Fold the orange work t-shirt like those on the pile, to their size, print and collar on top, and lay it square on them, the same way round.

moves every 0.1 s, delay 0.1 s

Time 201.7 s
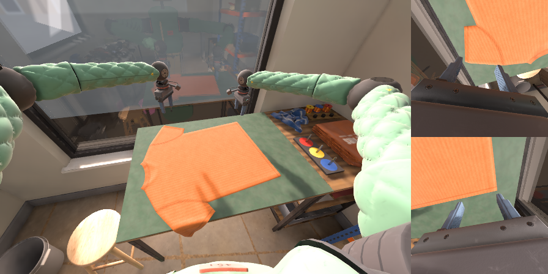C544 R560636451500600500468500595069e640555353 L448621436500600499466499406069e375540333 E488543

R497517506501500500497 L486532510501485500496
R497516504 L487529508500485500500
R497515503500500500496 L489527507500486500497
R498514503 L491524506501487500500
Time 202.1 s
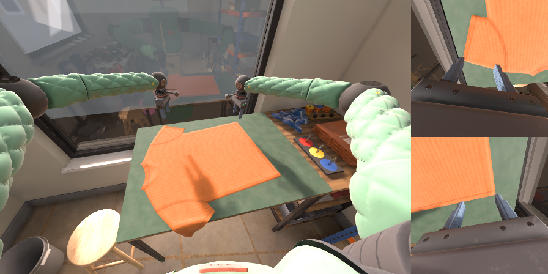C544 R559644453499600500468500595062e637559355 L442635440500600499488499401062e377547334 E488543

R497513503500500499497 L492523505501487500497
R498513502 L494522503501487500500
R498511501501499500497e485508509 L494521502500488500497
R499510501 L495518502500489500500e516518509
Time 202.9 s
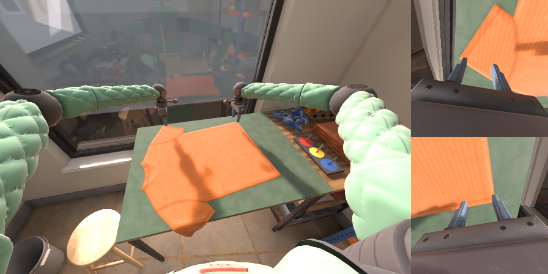C544 R558655456500600500467500594050e632563357 L438653444500600500521500402049e380557336 E488543

R499506499501500500496 L499510499500493500497
R499505499 L499509499501493500500
R500503499 L499507499501494500500
R500501499 L499503499
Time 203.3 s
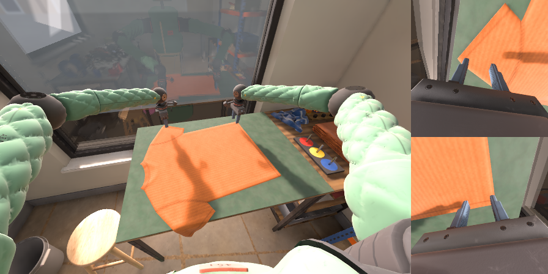C544 R558658456500600500467500594046e632564357 L438657444500600500531500405046e381560337 E488543

hold
hold
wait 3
L499497497
R500498499
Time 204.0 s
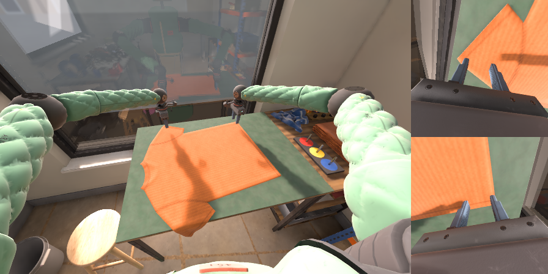C544 R558658456500600500467500594046e632565358 L438658444500600500533500406046e381560337 E488543

hold
hold
hold
R499499499 L499500499
R499501499 L499502499
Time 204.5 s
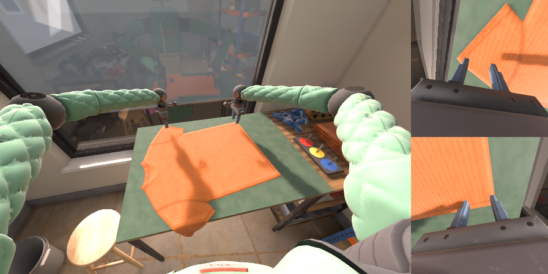C544 R558658456500600500467500594046e632565358 L438658444500600500533500406046e380560336 E488543

R499504499 L499504499
R499506499 L499506499
R499508499 L500509500
R500509499 L500511500
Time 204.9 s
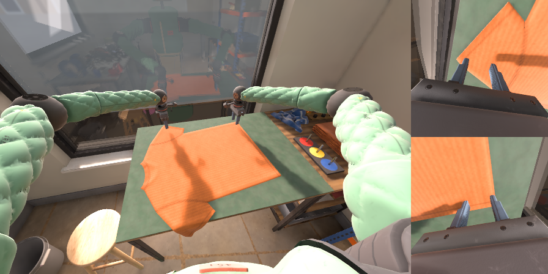C544 R558660456500600500467500594046e631566358 L437660444500600500533500406046e381561337 E488543

R500511499 L499511500
R500511499 L498511500
R499509499 L499510499
R499507499 L499508499
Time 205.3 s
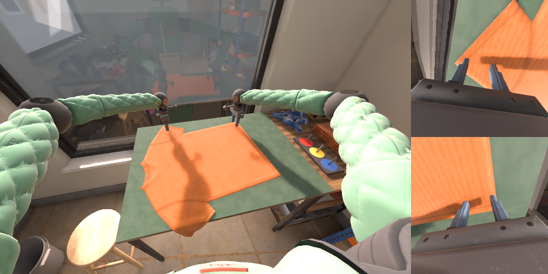C544 R558666456500600500467500594046e630569358 L437665445500600500533500406046e382565337 E488543

R499504499 L499505499
R499502499 L499502499
hold
L499499499
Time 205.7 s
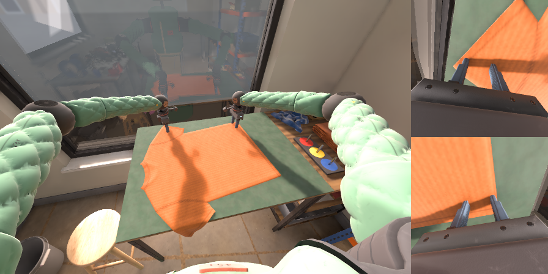C544 R558668456500600500467500594046e630570358 L437668445500600500533500406046e383567337 E488543

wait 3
R499499498
R499500498 L499500498
L499501498
R500501499 L499501499
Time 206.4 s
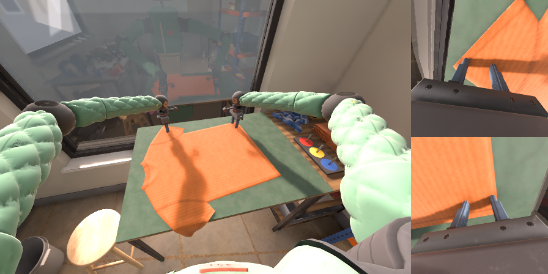C544 R558669456500600500467500594046e629570358 L437669445500600500533500406046e383567337 E488543

L500501499
hold
hold
R500501498500500500495 L500501498500500500494
R500501496500500500490 L500501496500500500490
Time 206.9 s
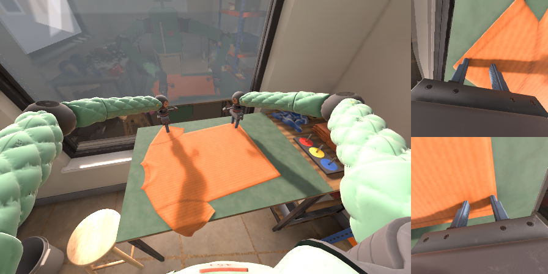C544 R558669457500600500467500594046e629570359 L437669445500600500533500406046e384567338 E488543

R501500495 L500501495
R501500496500500500493 L500501495500500500493
R501500496 L501501495
R501500496500500500494 L501501495500500500494
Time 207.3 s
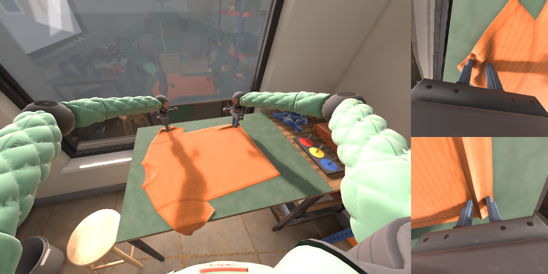C544 R559669456500600500467500594029e630570358 L438669444500600500533500406029e383567338 E488543

R501500495 L501501495
R500500495500500500495 L500501495500500500494
R500500495 L500500495
R501500496500500499494 L500500496500500500494
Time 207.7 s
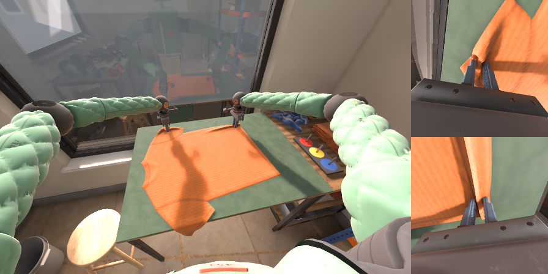C544 R559669455500600500467500594018e631570358 L438669443500600501533501406017e382567337 E488543

R501500496 L501501496
R501500495500500500496 L501500495500500500497
R501500495 L501500495
R501500495500500500495 L501500496500500500495
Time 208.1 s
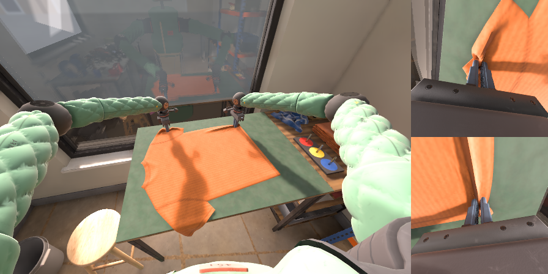C544 R559669453500600500467500594007e632570357 L438669442500600501533501406007e381566337 E488543

R501500495 L501500496
R501500496 L501500496
R501500497
hold
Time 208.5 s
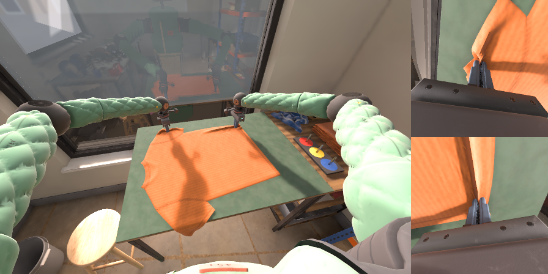C544 R560669452500600500467500594004e633570357 L439669441500600501533501406003e381566336 E488543

R500500498 L500500498
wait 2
R500497498501500500500 L500493498501500500500
R500495498503500501500 L500486497502500501500
R500493498504500501500 L500480497503500501500
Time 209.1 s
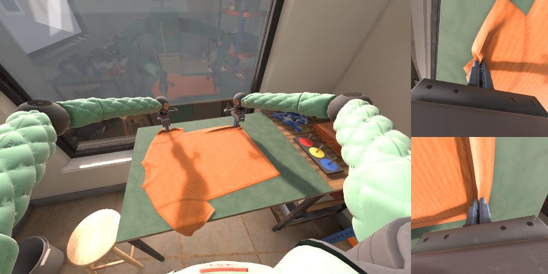C544 R560668452500600500467500594004e634570356 L439668440500600501533501406003e380565336 E488543

R500492497504500501500 L501479496504500501500e503491503
R500491497504500501500 L501479494504500501500
R500492497504500502500 L502478492504500502500
R500492496505500502500 L502478489505500502500
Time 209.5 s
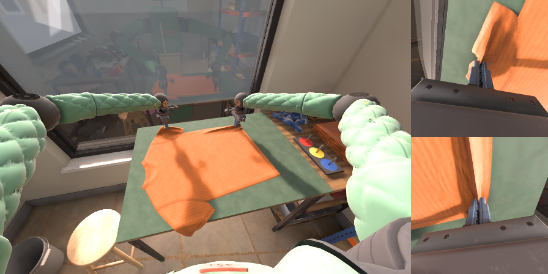C544 R560667451498600506467494594004e637569354 L440661439498600506533506406003e377559334 E488543

R501491495505500502500 L503476487505500502500
R502490494506500502500 L504476484505500501500
R502491494506500502500 L506475481506500502500
R502491493506500502500 L507475477506500502500
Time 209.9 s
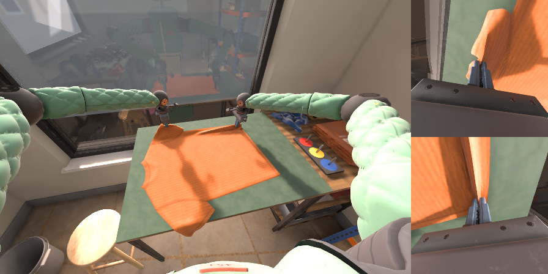C544 R561664450495599513467486593004e642567351 L441652434495599513532514406003e371551331 E488543

R502491492506500502500 L508476475506500502500
R502491491507500502500 L508478471506500502500
R503492490507500502500 L509480469506500502500
R503492490506500502500 L510483468506500502500e495488495
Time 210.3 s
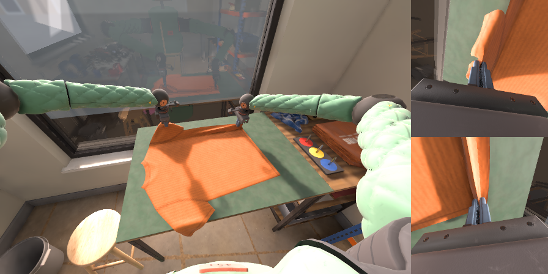C544 R562661447492597522468476592004e649566346 L445642424492597522532524408003e365543327 E488543

R504493490506500502500 L511485467506499502500e497487496
R503494490507500502500 L511488465506500502500e498492497
R503495489507500503500 L511491464506500502500
R503495489506500503500 L511494464506500502500
